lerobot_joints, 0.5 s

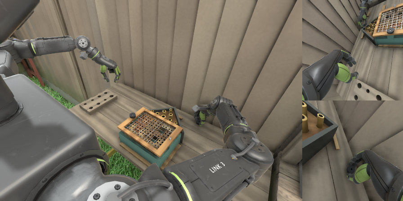R joints 73 26 -86 51 96 -44 -26, 653 -144 20, -1 -1 -100, 71 71 -1, 24, tips 15 25 125, 24 64 125, 7 64 126, -10 40 66, -22 39 59. L joints 109 76 -107 103 108 -55 -22, 473 326 194, 0 -1 -100, -72 70 0, 25, tips 15 -27 124, 23 -67 125, 6 -67 125, -10 -40 66, -22 -39 60. Torso joints 446. Base. Camera 37 -282 593, 63 48 -60, 61 -79 1
{"right_j1.pos": 73.2, "right_j2.pos": 25.5, "right_j3.pos": -85.6, "right_j4.pos": 51.4, "right_j5.pos": 95.5, "right_j6.pos": -44.2, "right_j7.pos": -26.4, "right_grip.pos": 25, "right_thumb_x.pos": 15.3, "right_thumb_y.pos": 24.7, "right_thumb_z.pos": 124.5, "right_index_x.pos": 24.2, "right_index_y.pos": 63.8, "right_index_z.pos": 125.1, "right_middle_x.pos": 6.6, "right_middle_y.pos": 64.3, "right_middle_z.pos": 125.9, "right_ring_x.pos": -10.2, "right_ring_y.pos": 40.4, "right_ring_z.pos": 66.0, "right_little_x.pos": -21.8, "right_little_y.pos": 39.4, "right_little_z.pos": 59.3, "left_j1.pos": 108.6, "left_j2.pos": 75.6, "left_j3.pos": -107.4, "left_j4.pos": 102.5, "left_j5.pos": 108.2, "left_j6.pos": -54.6, "left_j7.pos": -22.4, "left_grip.pos": 26, "left_thumb_x.pos": 14.9, "left_thumb_y.pos": -26.9, "left_thumb_z.pos": 124.1, "left_index_x.pos": 23.5, "left_index_y.pos": -66.7, "left_index_z.pos": 125.4, "left_middle_x.pos": 6.1, "left_middle_y.pos": -66.7, "left_middle_z.pos": 125.2, "left_ring_x.pos": -10.1, "left_ring_y.pos": -39.9, "left_ring_z.pos": 66.3, "left_little_x.pos": -21.7, "left_little_y.pos": -38.7, "left_little_z.pos": 59.7, "t1.pos": 446.4, "forward.pos": 0.0, "left.pos": 0.0, "turn_left.pos": 0.0}

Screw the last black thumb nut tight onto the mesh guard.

{"right_j1.pos": 79.1, "right_j2.pos": 34.7, "right_j3.pos": -85.6, "right_j4.pos": 69.3, "right_j5.pos": 98.0, "right_j6.pos": -51.3, "right_j7.pos": -26.7, "right_grip.pos": 9, "right_thumb_x.pos": 15.0, "right_thumb_y.pos": 31.3, "right_thumb_z.pos": 123.4, "right_index_x.pos": 23.2, "right_index_y.pos": 63.0, "right_index_z.pos": 125.2, "right_middle_x.pos": 6.5, "right_middle_y.pos": 62.1, "right_middle_z.pos": 124.9, "right_ring_x.pos": -10.2, "right_ring_y.pos": 40.4, "right_ring_z.pos": 63.0, "right_little_x.pos": -20.8, "right_little_y.pos": 39.4, "right_little_z.pos": 56.3, "left_j1.pos": 108.7, "left_j2.pos": 75.7, "left_j3.pos": -107.3, "left_j4.pos": 102.6, "left_j5.pos": 108.2, "left_j6.pos": -54.7, "left_j7.pos": -22.4, "left_grip.pos": 26, "left_thumb_x.pos": 14.9, "left_thumb_y.pos": -26.7, "left_thumb_z.pos": 124.1, "left_index_x.pos": 23.4, "left_index_y.pos": -66.8, "left_index_z.pos": 125.4, "left_middle_x.pos": 6.0, "left_middle_y.pos": -67.5, "left_middle_z.pos": 125.2, "left_ring_x.pos": -10.2, "left_ring_y.pos": -40.0, "left_ring_z.pos": 66.0, "left_little_x.pos": -21.2, "left_little_y.pos": -39.2, "left_little_z.pos": 59.4, "t1.pos": 445.9, "forward.pos": 0.1, "left.pos": -0.2, "turn_left.pos": 0.0}
